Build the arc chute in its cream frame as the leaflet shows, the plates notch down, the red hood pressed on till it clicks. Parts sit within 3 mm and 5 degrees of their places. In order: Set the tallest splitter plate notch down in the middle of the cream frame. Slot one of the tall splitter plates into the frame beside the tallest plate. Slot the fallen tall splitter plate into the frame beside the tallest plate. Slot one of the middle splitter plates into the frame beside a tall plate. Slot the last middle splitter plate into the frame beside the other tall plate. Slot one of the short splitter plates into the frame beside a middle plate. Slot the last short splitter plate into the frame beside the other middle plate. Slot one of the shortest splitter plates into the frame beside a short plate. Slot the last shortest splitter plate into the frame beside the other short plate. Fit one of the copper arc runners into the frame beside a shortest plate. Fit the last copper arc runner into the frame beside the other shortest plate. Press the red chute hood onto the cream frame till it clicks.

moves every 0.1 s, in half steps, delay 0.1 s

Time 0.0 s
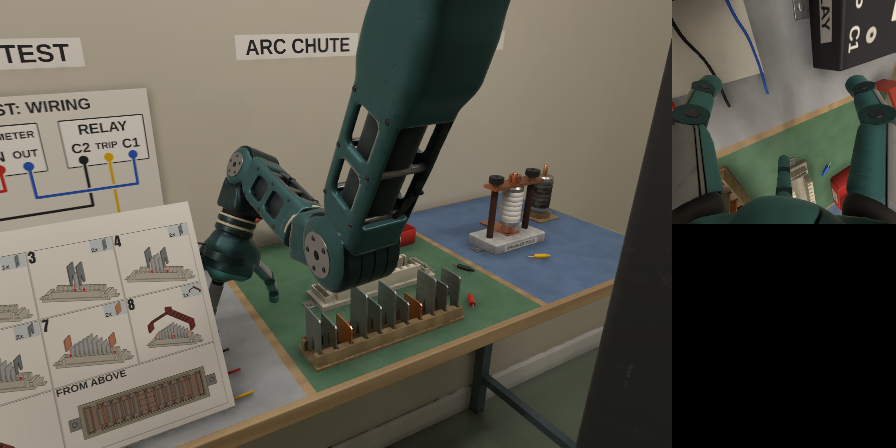C522 R452609432479592532525473593148t500416653i573542653m427542653e504558375

hold
R506500506t500506500i495497500m505497500
R515498514t500512500i490494500m510494500
R530496528t500511500i490494500m510494500
R544496545t500509500i491495500m509495500
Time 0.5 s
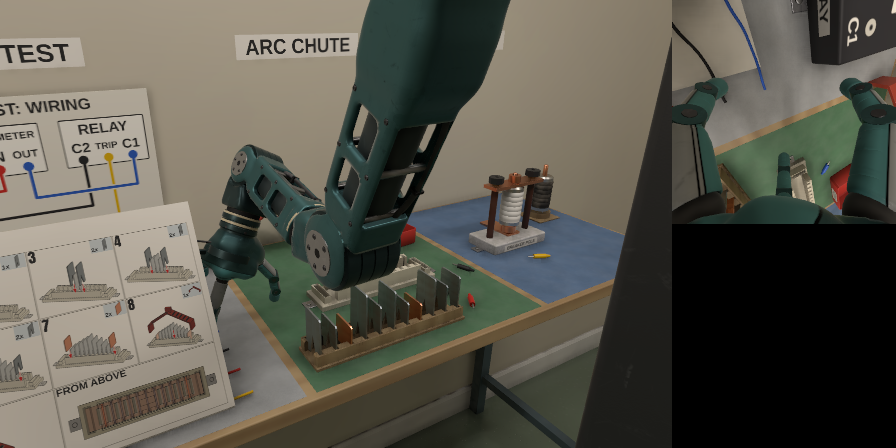C522 R454609434479592532525473593134t500425653i565538653m435538653e505557376

R546492546499508503500t500506500i491495500m509495500
R538484534496518508500t500505500i491495500m509495500
R532476523495528512500t500505500i491495500m509495500
R529472518494532514500t500507500i491495500m509495500
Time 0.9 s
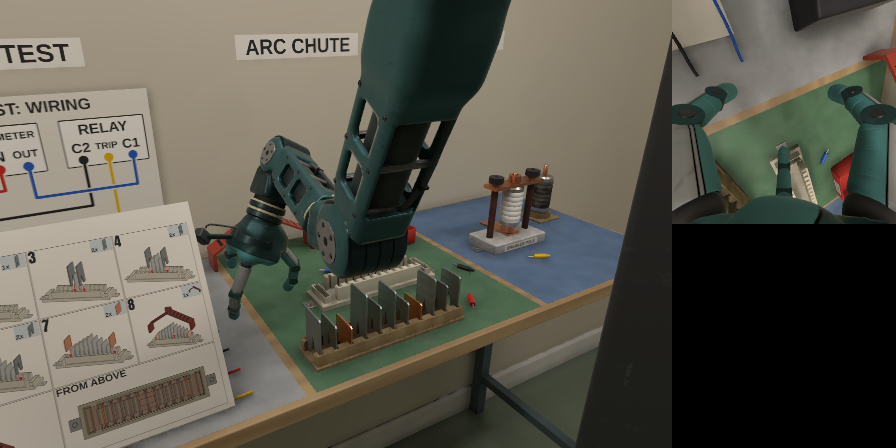C522 R463607443478592532534476591112t500433653i555532653m445532653e507556380

R528464516492532515500t500508500i491495500m509495500
R525458513491532518500t500508500i490494500m510494500
R522454510490530520500t500508500i490494500m510494500
R520452502488528521500t500508500i496498500m504498500
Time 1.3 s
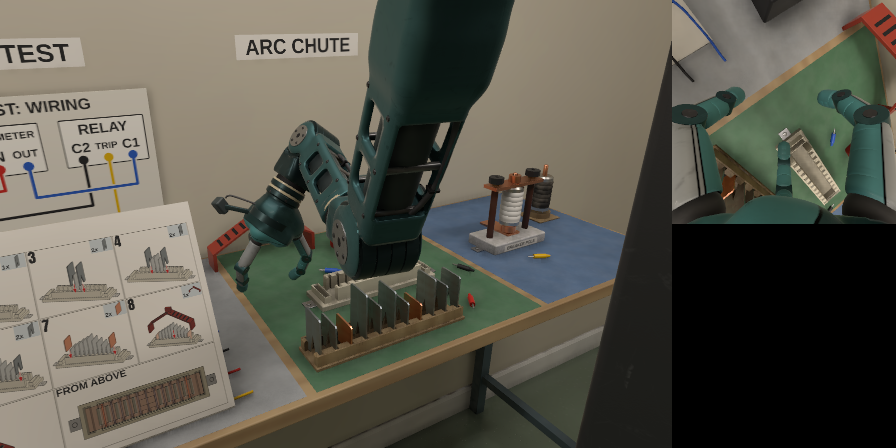C522 R469599446475591532556487581089t500442653i544525653m456525653e512557380

R515448495486528521500t500508500i496498500m504498500
R513446489486526521500t500508500
R510444486484524522500t500504499i492495498m508495498
R509442482482522522500t500517497i477486493m523486493
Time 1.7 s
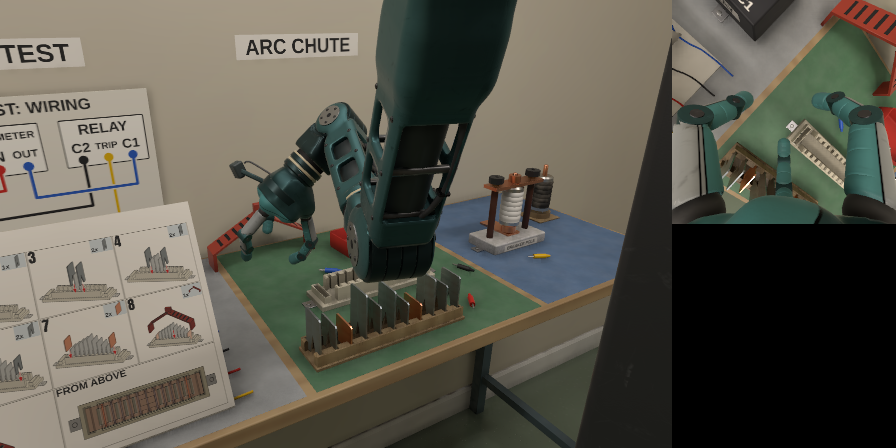C522 R472588444467590529572504569075t500452653i539523653m461523653e516558379

R510442478480520523500t500502500i499499500m501499500
R511440474478518524500t500500501i507504502m493504502
R511438469476516522500
R512436465473516521500t500498500
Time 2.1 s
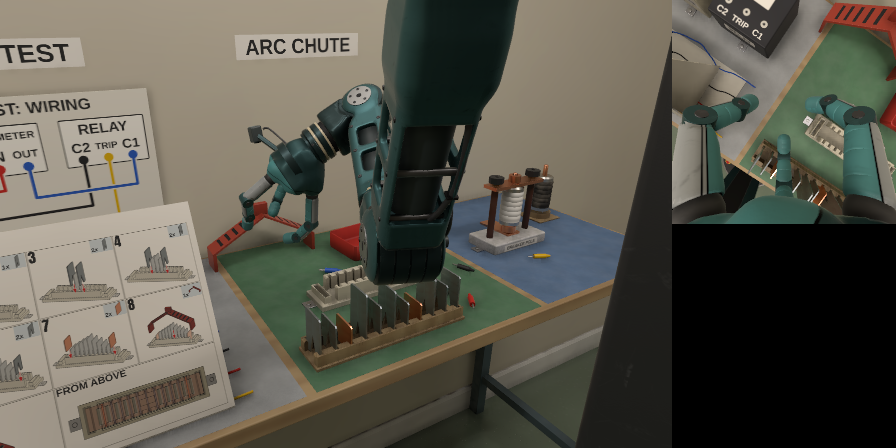C522 R473575439455587521579527556065t500457653i534520652m466520652e519559378

R511434461471514520500
R510432459469512520500
R510428459468510518500
R510426457467508517500
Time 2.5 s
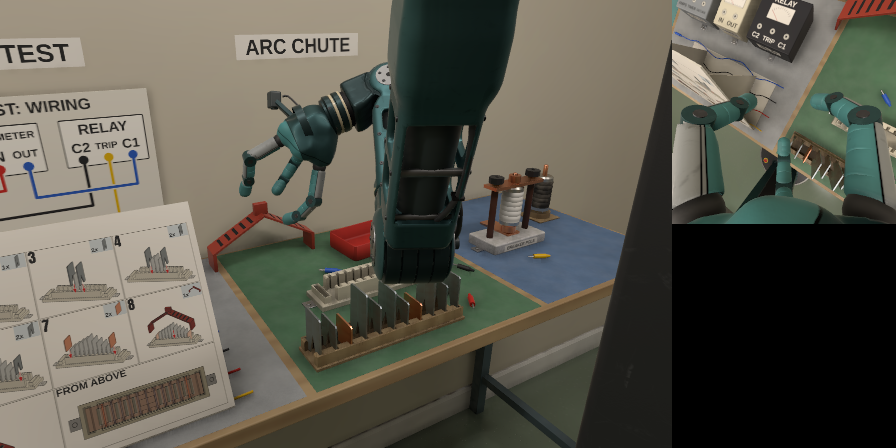C522 R475561431444583508578549540072t500456652i538522653m462522653e522559378

R508424458467506517500
R506424460467504517500
R504428465471504513500
R499438471476502512500
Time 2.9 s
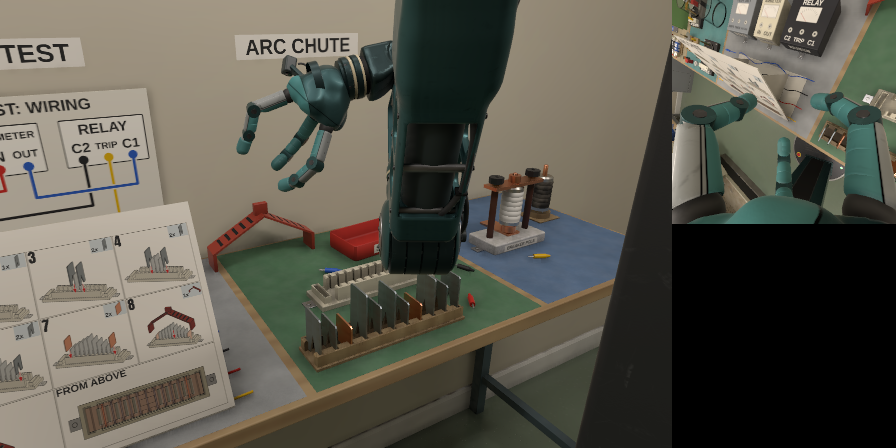C522 R477544421435576493572565524072t500456652i538522653m462522653e524557381

R500454479483500507500
R500470487489500506500
R500484494
R499494498496500501500
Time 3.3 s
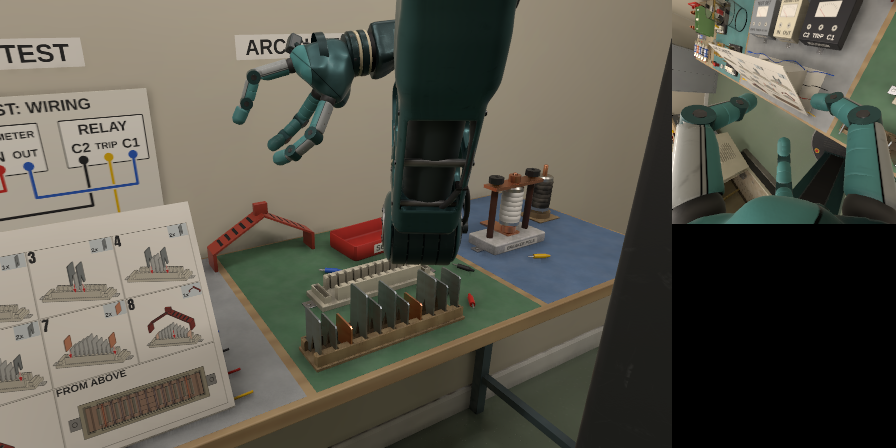C522 R477535417431571485569571516072t500456652i538522653m462522653e525556384

hold
hold
hold
B500500505
B500500512
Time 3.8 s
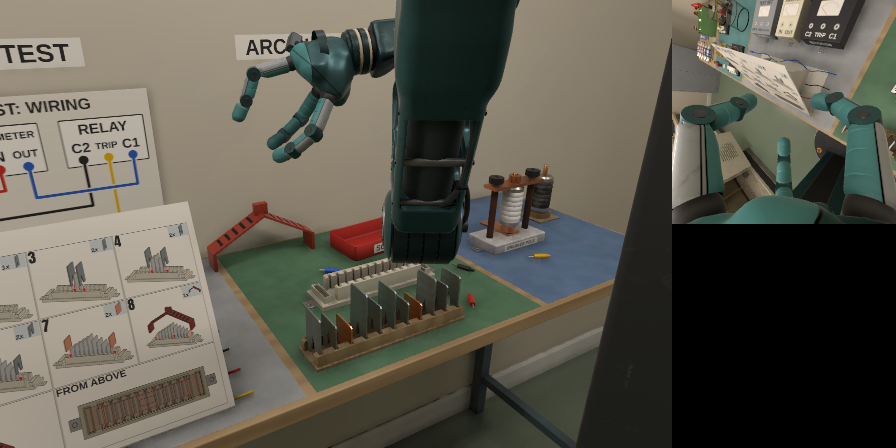C522 R476535417431571484569571515072t500456652i538522653m462522653e525556385

B500500521
R497502499 B500500529
B500500537
B500500544
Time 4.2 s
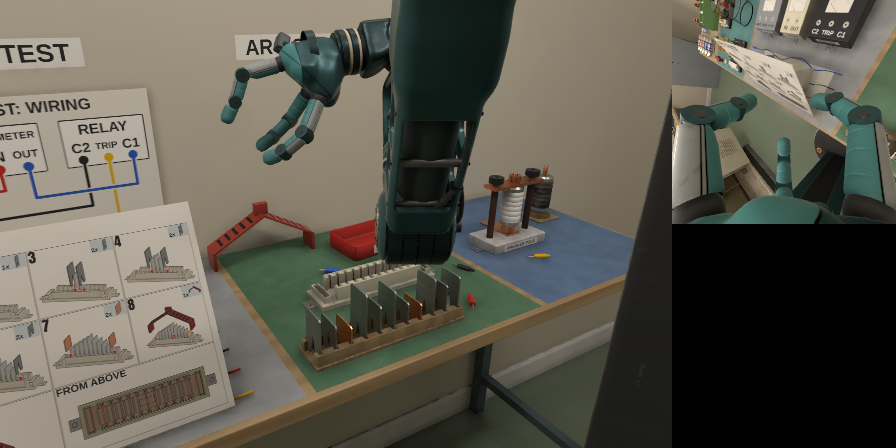C522 R472535414432571481568571519072t500456652i538522653m462522653e523556384

R499498498 B500500551
B500500557
B500500563
B500500568
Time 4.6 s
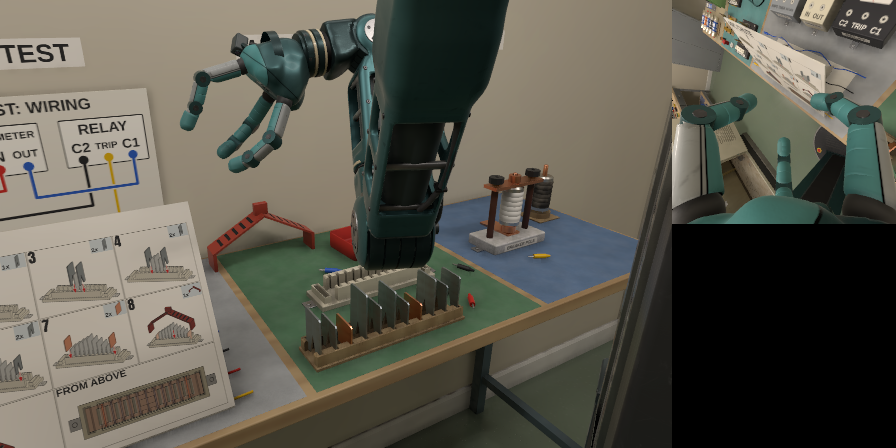C522 R461535403435571471565571528072t500456652i538522653m462522653e515556381

B500500573
B500500577
R499500498 B500500581
B500500583
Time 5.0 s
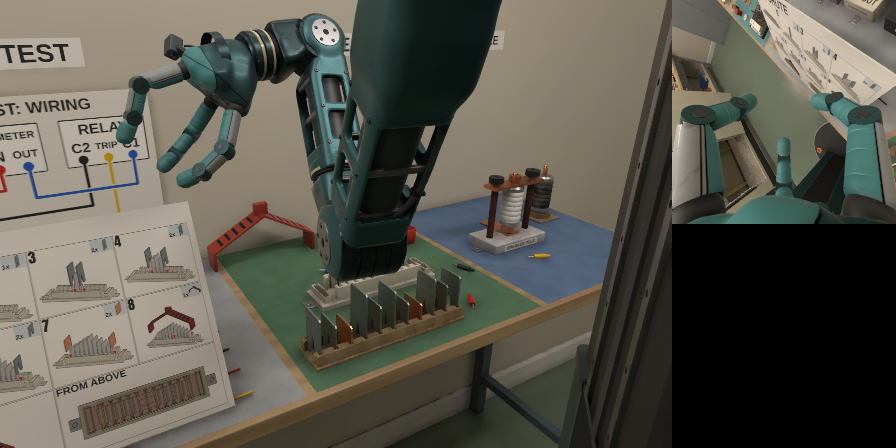C522 R448535386443571458557571541072t500456652i538522653m462522653e506556375

B500500585
B500500586
B500500586
B500500586
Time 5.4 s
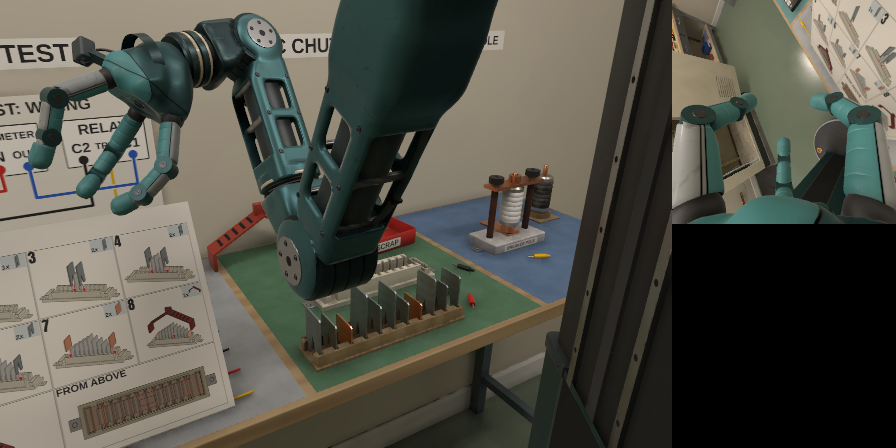C522 R438535362455571446546571554072t500456652i538522653m462522653e496556366

R500500500 B500500585
B500500582
B500500579
B500500575
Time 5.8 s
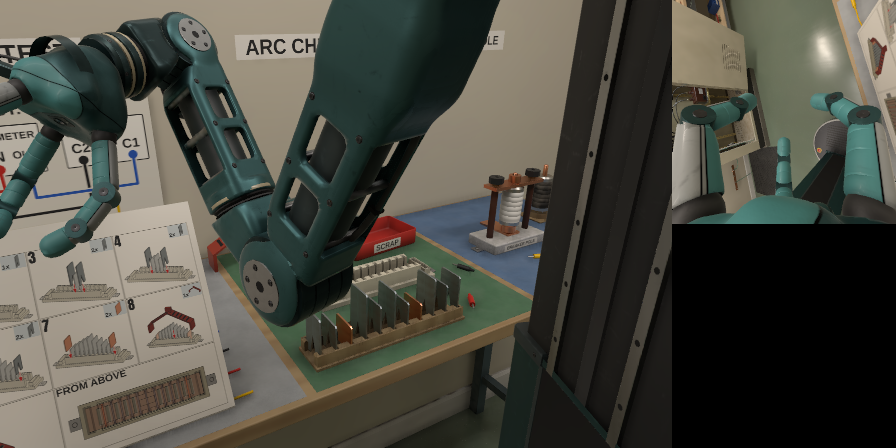C522 R434535337470571436531571564072t500456652i538522653m462522653e490556355

B500500572
B500500566
B500500560
B500500553
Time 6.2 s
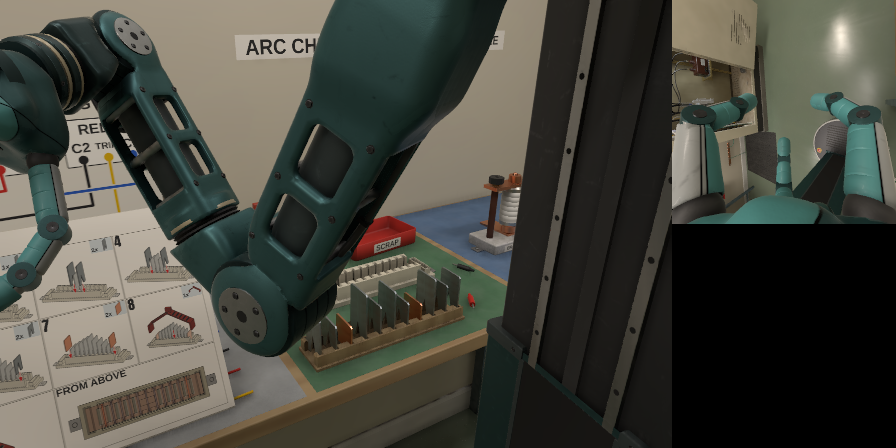C522 R435535315484571431517571569072t500456652i538522653m462522653e486556345

B500500546
R501500502 B500500540
B500500532
B500500524
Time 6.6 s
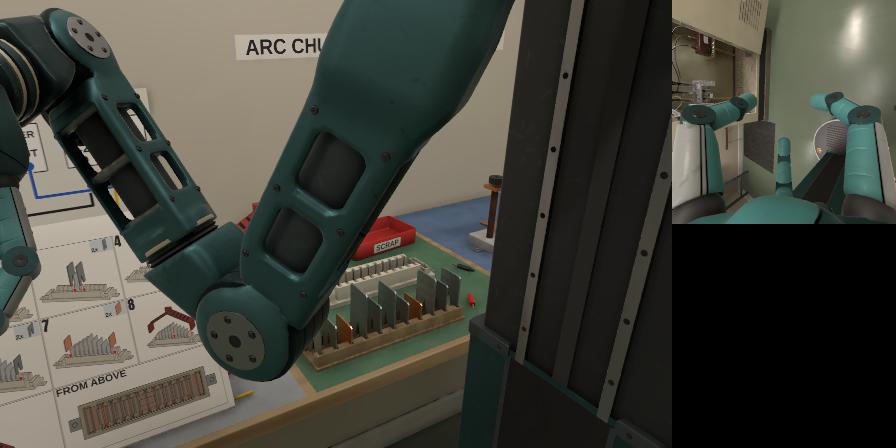C522 R439535301493571430507571570072t500456652i538522653m462522653e485556337

B500500516
R499500503 B500500508
B497500502
B489500500
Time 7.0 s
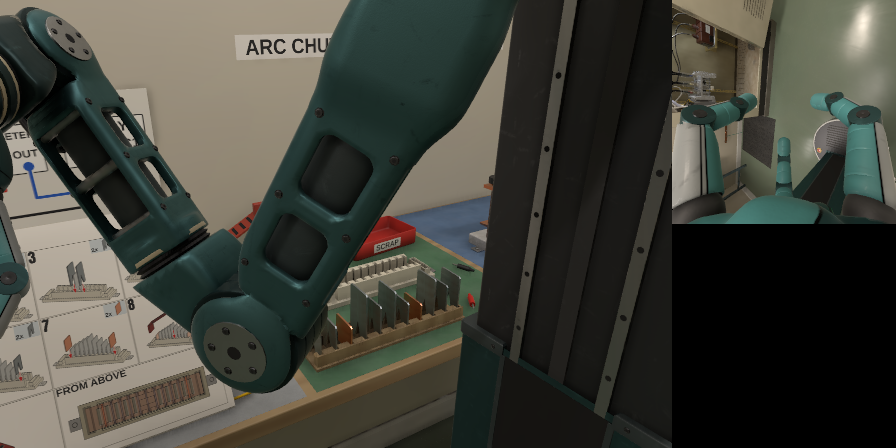C522 R441535296497571429503571571072t500456652i538522653m462522653e485556335

B479500499
B469500500
B460500500
B452500500
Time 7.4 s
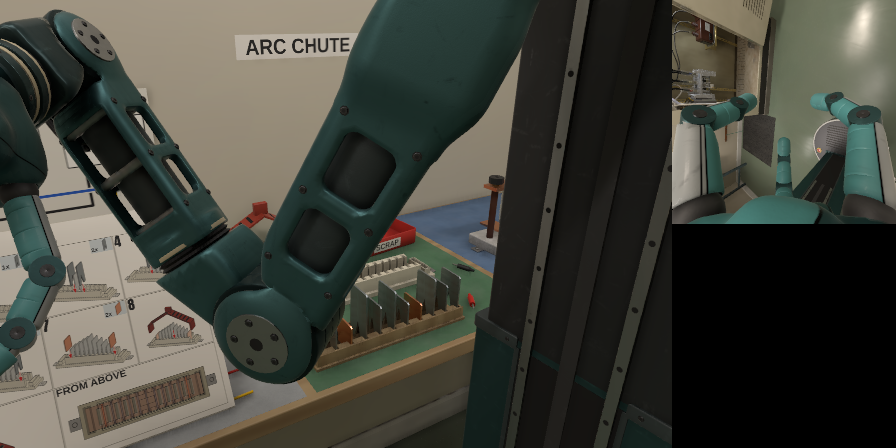C522 R446535300498571429503571571072t500456652i538522653m462522653e491556339

B445500500
B439500500
B434500500
B431500500
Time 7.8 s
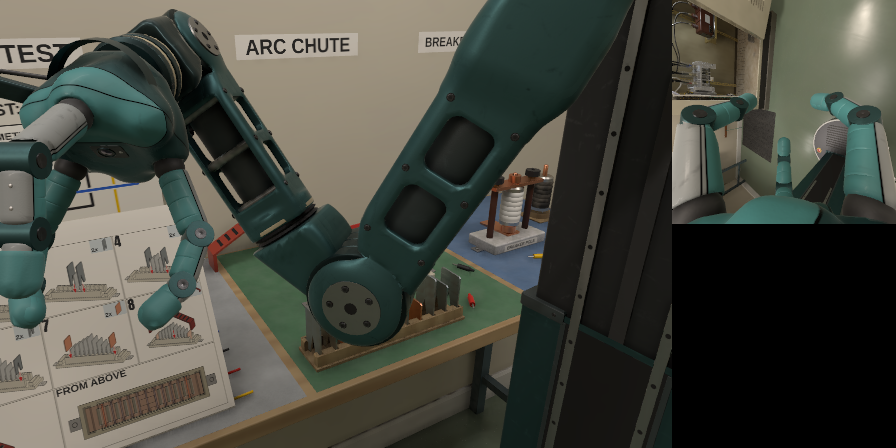C522 R465535312497571429503571571072t500456652i538522653m462522653e510556351

B429500500
B430500500
B430500501
B433500501
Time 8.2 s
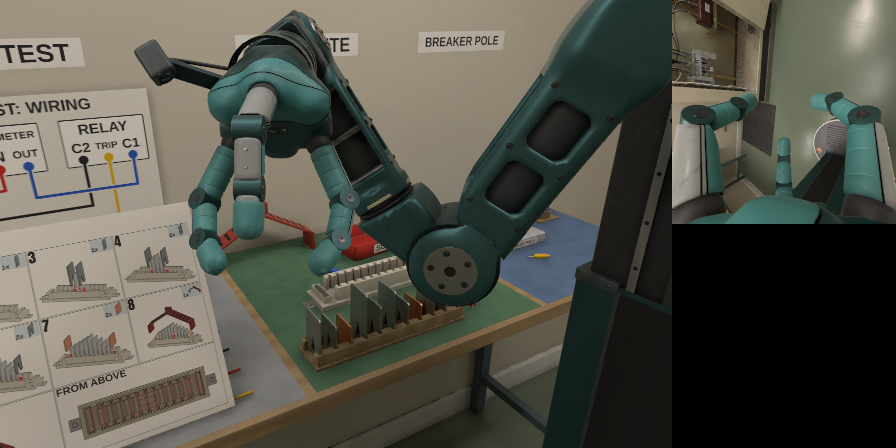C522 R491535329497571429503571571072t500456652i538522653m462522653e534556368

B437500500
B443500500
B449500500
B458500500
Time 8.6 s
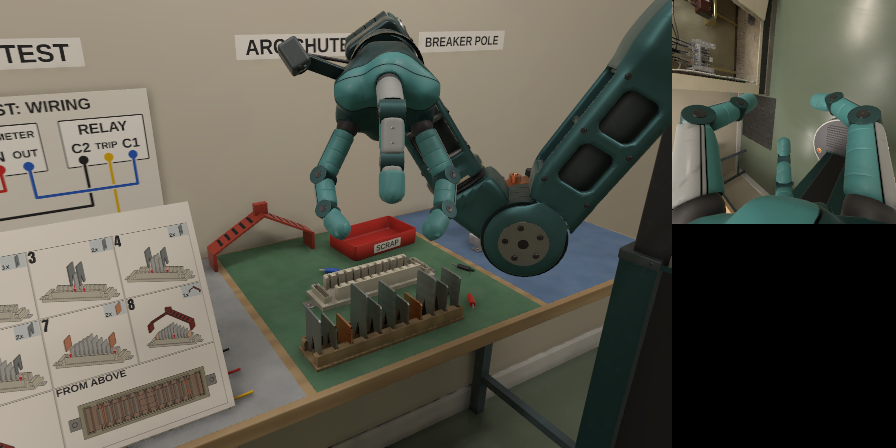C522 R513535344497571429503571570072t500456652i538522653m462522653e557556382

B466500500
B475500500
B485500500
hold
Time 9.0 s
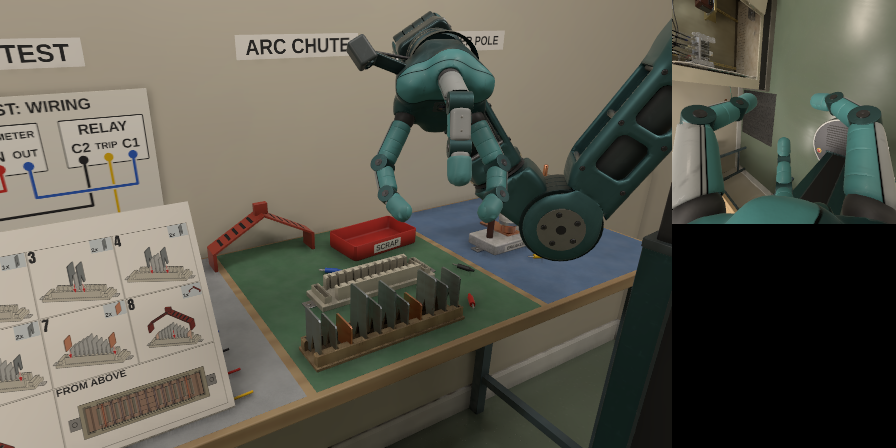C522 R526535352497571429503571570072t500456652i538522653m462522653e569556391

hold
hold
hold
hold
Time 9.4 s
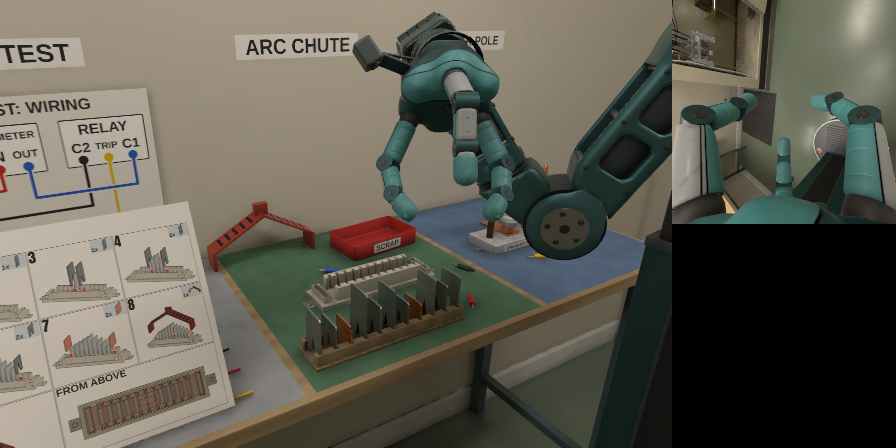C522 R526535353497571429503571571072t500456652i538522653m462522653e571556392

hold
B500500499
B500500495
B500500487
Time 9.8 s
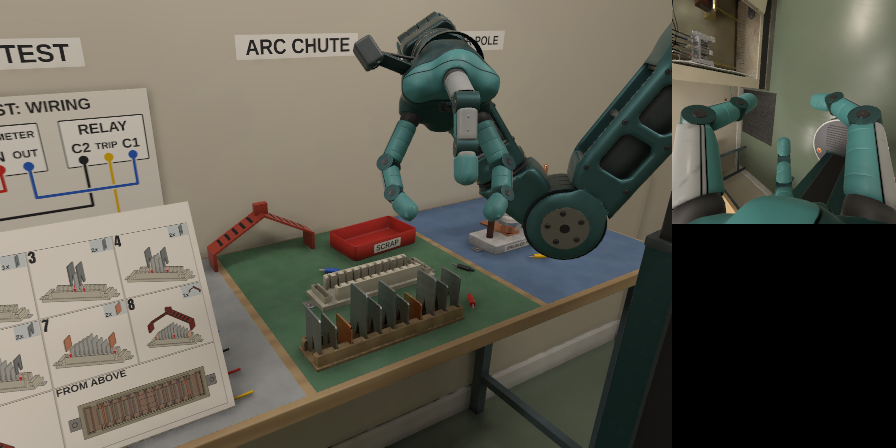C522 R527535353497571429503571571072t500456652i538522653m462522653e570556392

B500500478
B500500469
B500500461
B500500454
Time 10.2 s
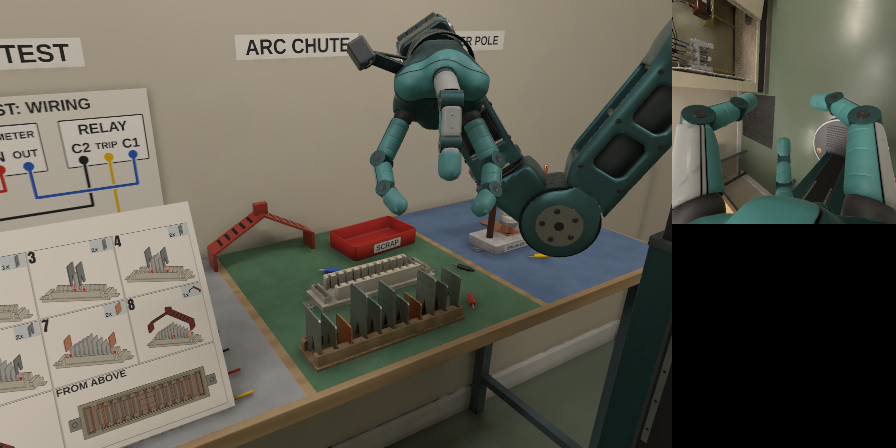C522 R524535358493571430507571570072t500456652i538522653m462522653e571556395

R499500503 B500500447
B500500440
B500500434
B500500430
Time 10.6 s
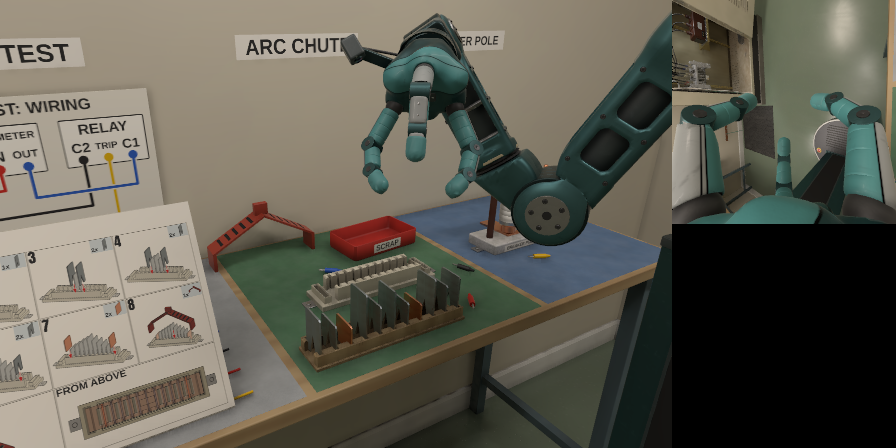C522 R521535374483571431518571568072t500456652i538522653m462522653e572556403

B500500425
B500500421
B500500417
B500500416
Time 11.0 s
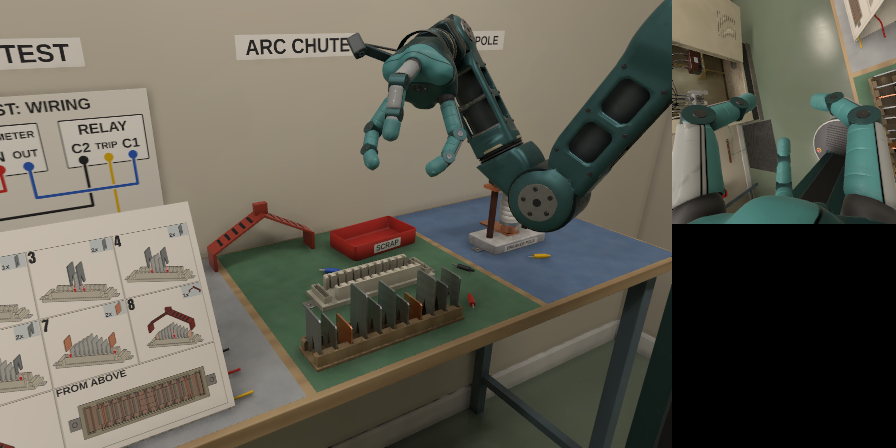C522 R520535396468571437532571563072t500456652i538522653m462522653e576556413

B500500414
B500500415
B500500414
B500500415
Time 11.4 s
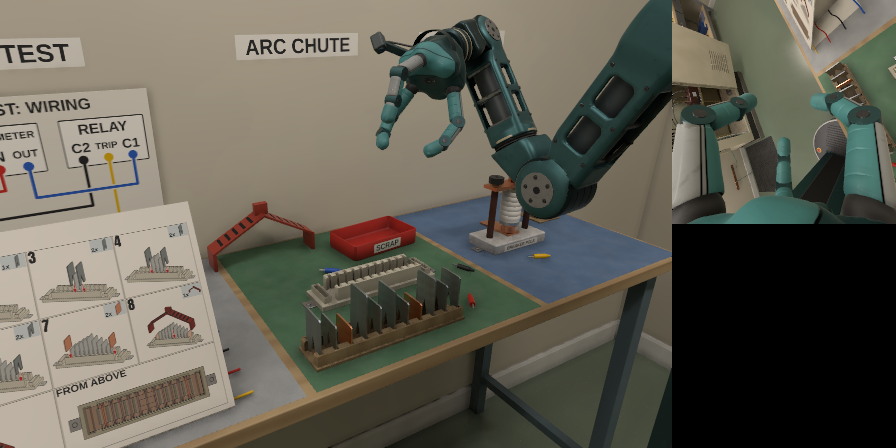C522 R524535422454571446546571553072t500456652i538522653m462522653e583556424

B500500418
B500500421
B500500425
B500500429
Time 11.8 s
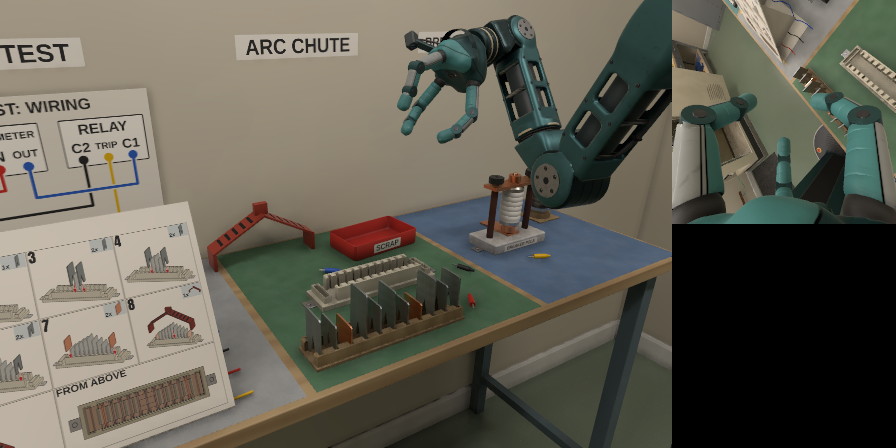C522 R535535444442571459558571540072t500456652i538522653m462522653e592556433

B500500435
B500500441
B500500448
B500500454
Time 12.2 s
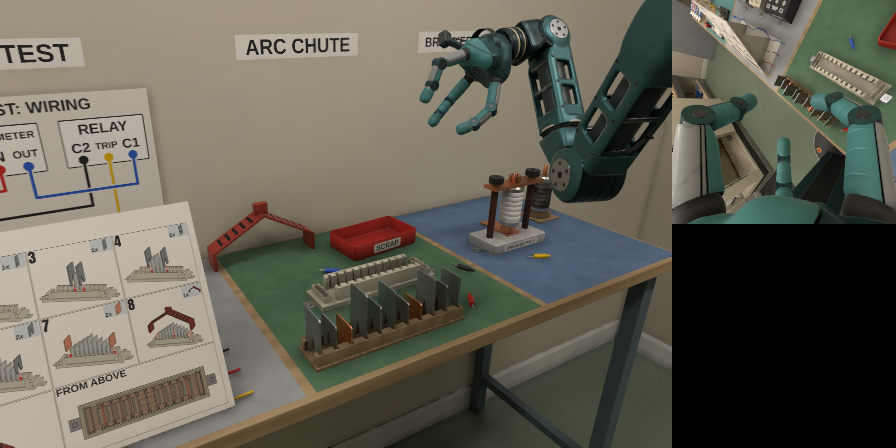C522 R547535461435571471565571528072t500456652i538522653m462522653e601556438

R499500498 B500500462
B500500470
B500500479
B500500487
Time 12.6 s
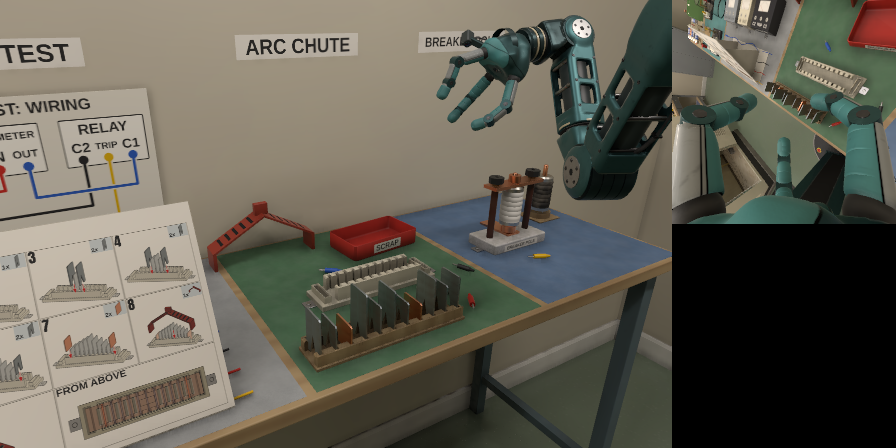C522 R556535469432571479567571521072t500456652i538522653m462522653e607556440

R497500499
hold
hold
hold
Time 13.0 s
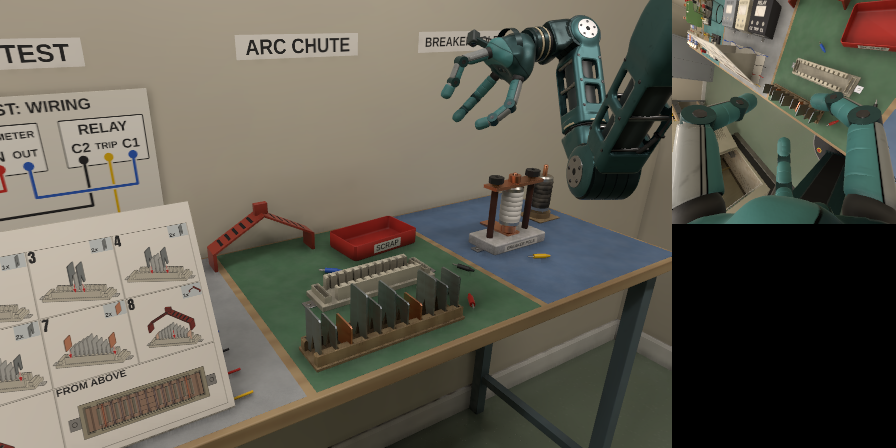C522 R557535470432571480568571519072t500456652i538522653m462522653e608556441

hold
hold
R500504500
R500514500e500514500
R500528500e501528502
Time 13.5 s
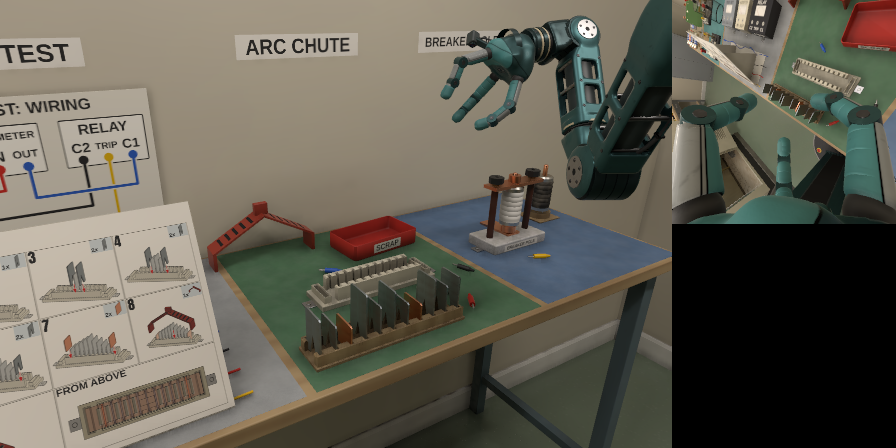C522 R557536470432571480568571519072t500456652i538522653m462522653e608556440

R500540500e500540500
R500548500e501544496
R500552500e500546494
R500548500e499544496
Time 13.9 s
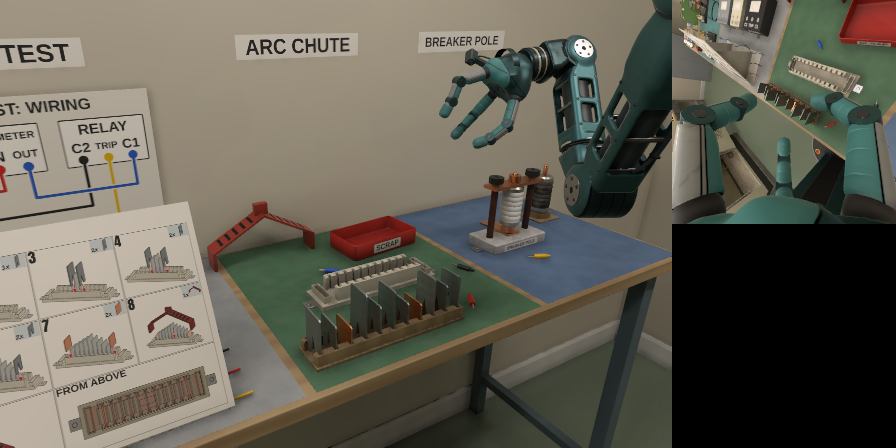C522 R557545470432571480568571519072t500456652i538522653m462522653e608563440

R500542500e500542500
R500540500e500542500
R500542500e500542500
R500542500e500542500
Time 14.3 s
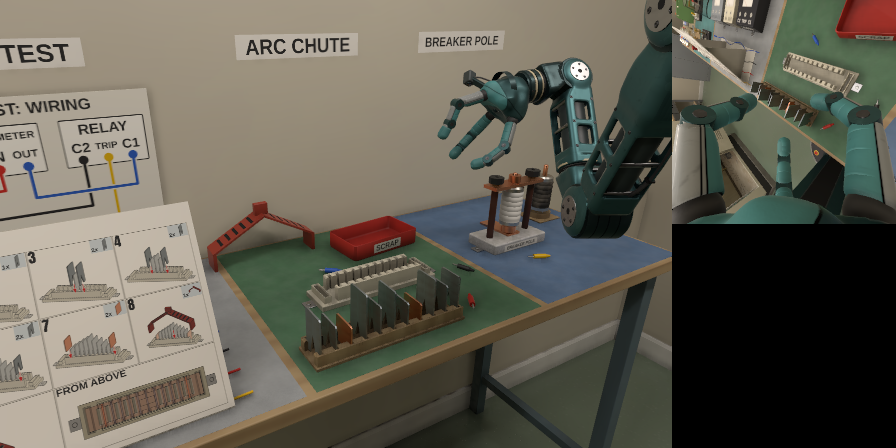C522 R557554470432571480568571519072t500456652i538522653m462522653e608572439

R499540498e500542500
R499540498e500542500
R500542500e500542500
R500542500e501542502
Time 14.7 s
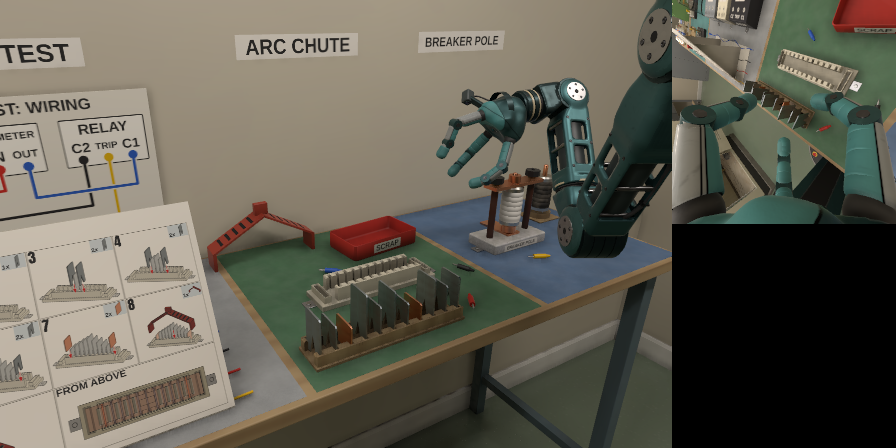C522 R557563470432571480568571519072t500456652i538522653m462522653e608581439

R500540500e501542502
R500534500e500540506
R500522500e499530511
hold
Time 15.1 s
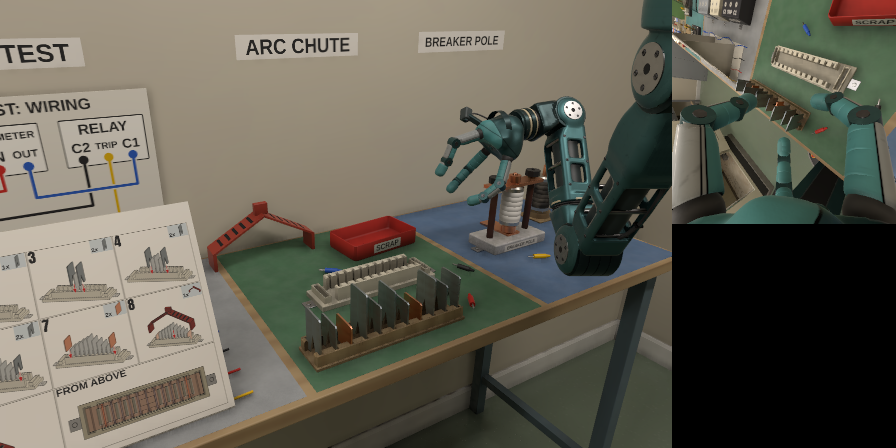C522 R557571470432571480568571519072t500456652i538522653m462522653e608590440

hold
hold
hold
hold
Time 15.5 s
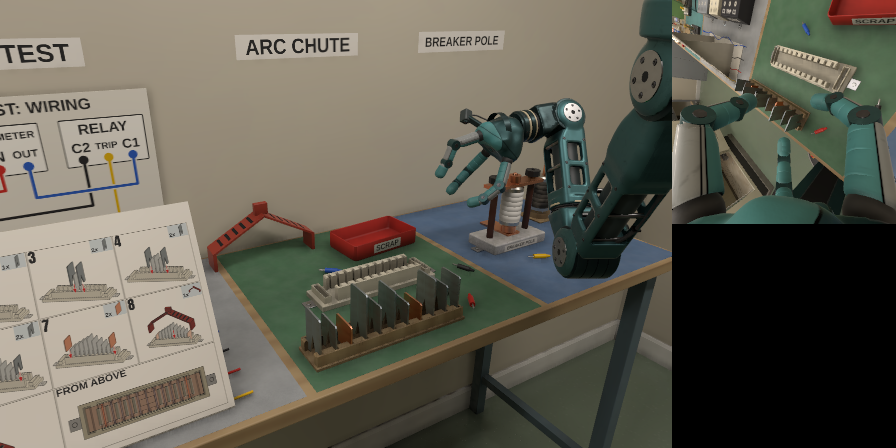C522 R557571470432571480568571519072t500456652i538522653m462522653e608592441

hold
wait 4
R491504492
R479506479
R460510460
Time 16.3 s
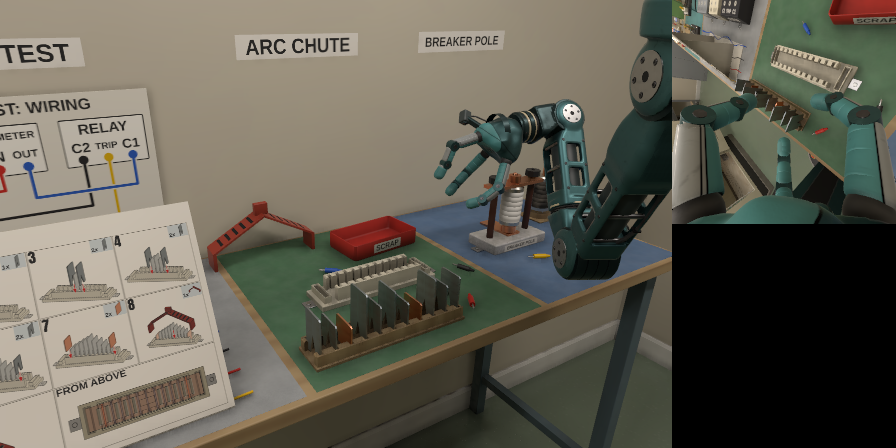C522 R556572469432571480568571519072t500456652i538522653m462522653e608592440

R443514445
R430518432500496500500
R424520425500490500500
R423522423500486500500
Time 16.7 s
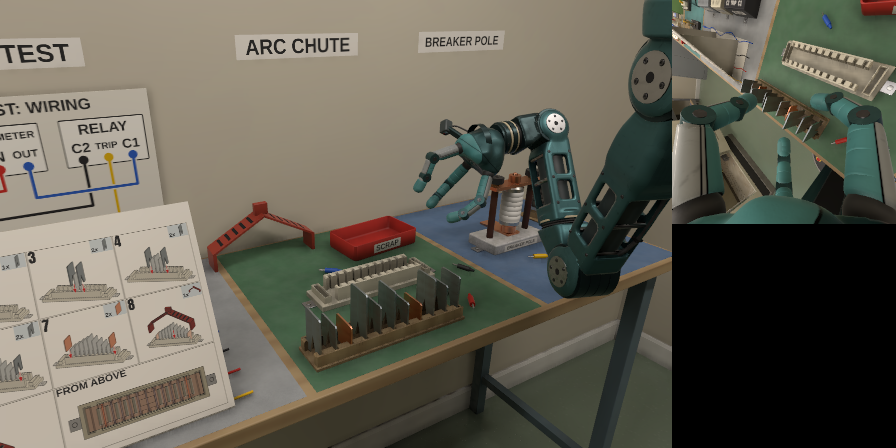C522 R544575457433571479568570521072t500456652i538522653m462522653e603596432

R424522425501484502500
R424522425501484502500
R424524425501484502500
R422528426500484500500
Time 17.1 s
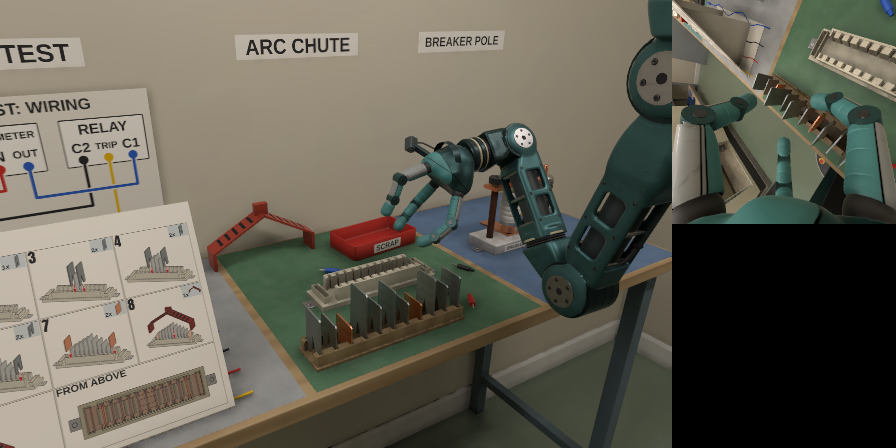C522 R527579441435571472565570529072t500456652i538522653m462522653e598598422

R425532427500486500500
R430538432499490503500
R437544440
R455548457
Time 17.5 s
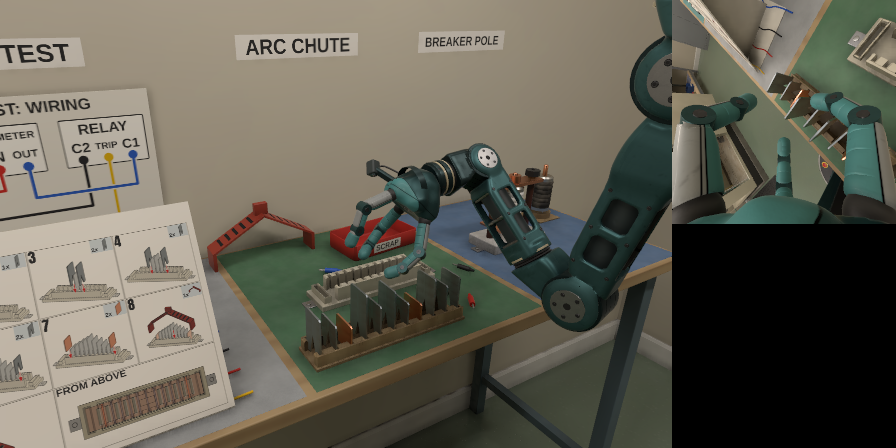C522 R512587426438571466562571534072t500456652i538522653m462522653e595599416

R473548473500500500500
R486538488
R495524497
R499512503
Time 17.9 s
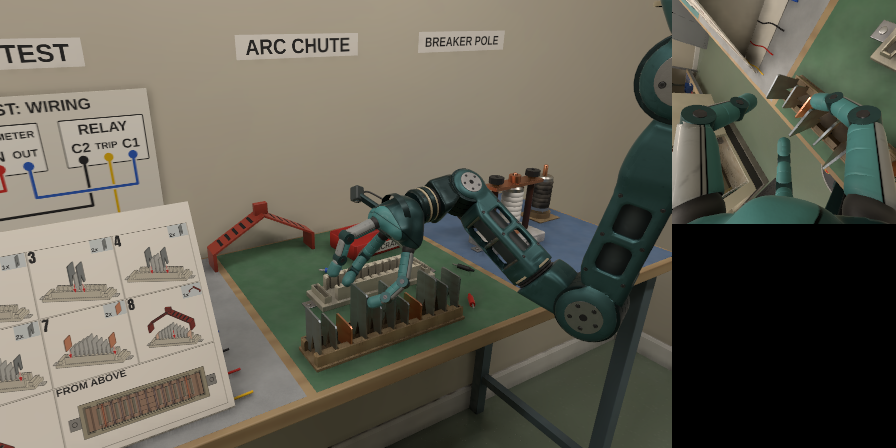C522 R507595421438571466562571534072t500456652i538522653m462522653e597600411

R501504502
hold
hold
R500502500t500503500i497498500m503498500
R501502502t500508500i492496500m508496500
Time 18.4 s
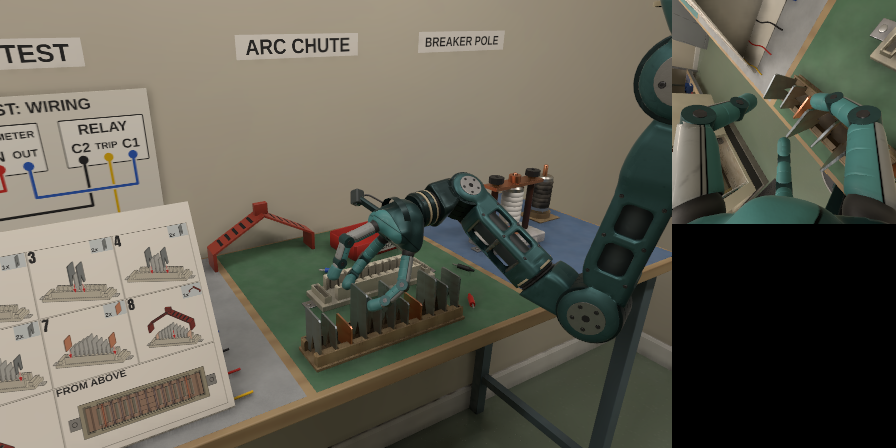C522 R507596421438571466562571534072t500456652i538522653m462522653e598600410

Rt500512500i489494500m511494500
Rt500502500i496498499m504498499
Rt500504499i493496498m506496498
Rt500505498i490494496m510494496
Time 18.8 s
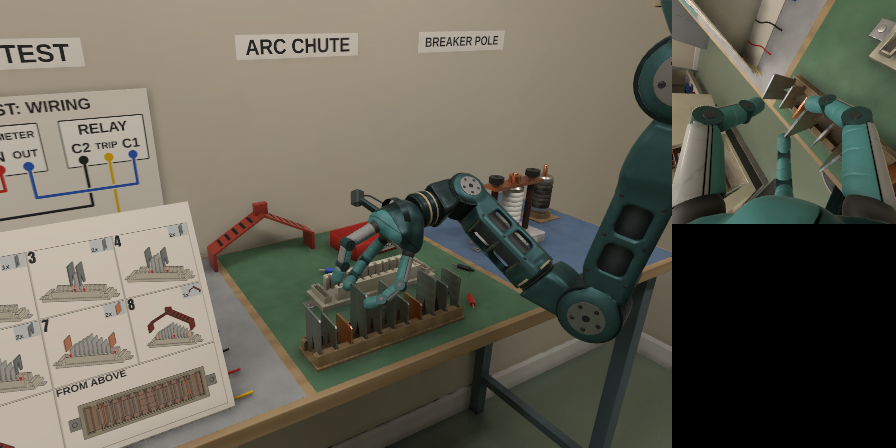C522 R507597421438571466562571534057t500464652i532519653m468518653e598600410

Rt500507498i489494496m511494496
hold
R502488499m510494497
R500474500
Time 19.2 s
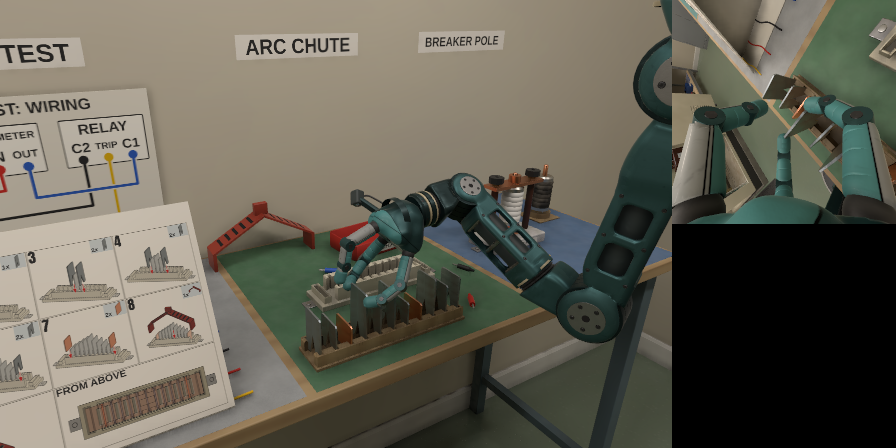C522 R507596421438571466562571534051t500470650i531518652m469518652e598600410

R498454507
R493442517
R487444544
R483456572
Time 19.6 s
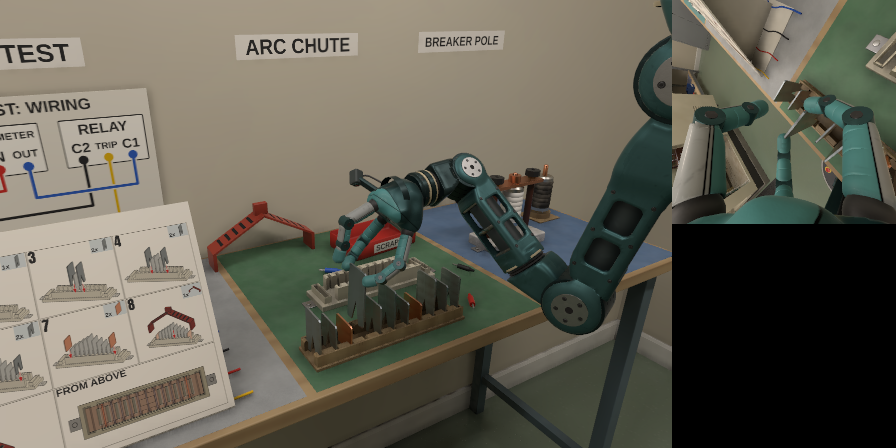C522 R506587424438571466562571534051t500470650i531518652m469518652e594599414

R492474595
R505488603
R524498602
R537506597
